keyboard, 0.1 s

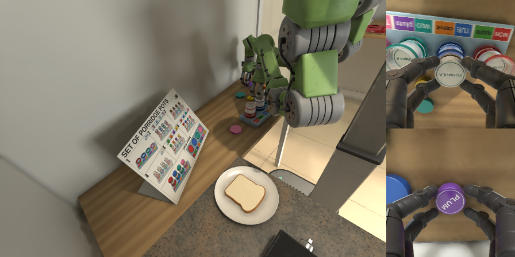R 269 647 1110, 0 100 0, -72 0 -70, 33, tips 18 -24 146, 18 25 146, -18 27 146, -18 -26 146. L 260 561 814, 0 100 0, -71 0 -70, 27, tips 19 21 146, 18 -22 146, -18 -22 146, -18 21 146. Base. Camera 673, -12 67 74, 98 17 0

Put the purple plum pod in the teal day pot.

R> f1 x5 thumb 0 4 0 index 0 -3 0 middle 0 -1 0 ring 0 2 0 L> z3 thumb 0 2 0 index 0 -2 0 middle 0 -2 0 ring 0 2 0
